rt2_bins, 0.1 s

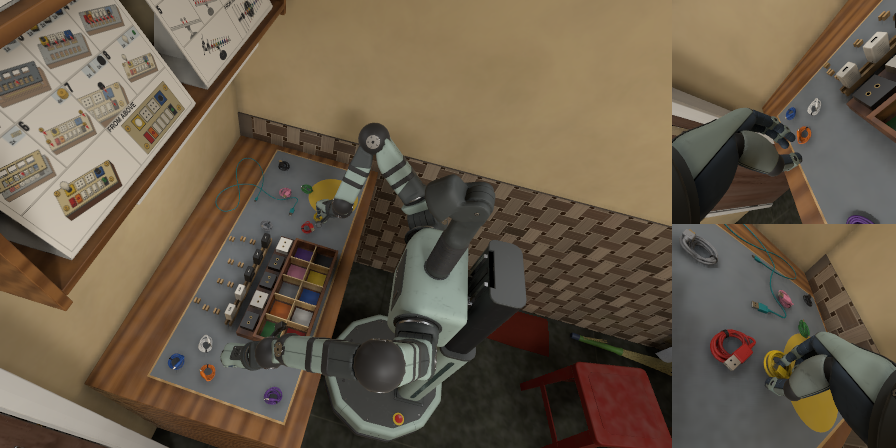R 414 -313 34, 2 0 -100, 65 -76 1, 8, tips 12 24 105, 13 52 106, 5 37 57, -8 35 50. L 502 289 159, 0 0 -100, -100 0 0, 15, tips 12 -25 104, 20 -53 105, 5 -53 105, -8 -34 55. Base. Camera 292 559 1224, 4 -59 -81, -97 -21 10

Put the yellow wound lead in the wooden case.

0 126 135 141 128 128 128 255 128 128 128 128 128 128 128 128 128 128 128 128 128 128 128 128 128 128 207 128 128 128 128 128 128 128 128 128 128 128 128 128 128 128
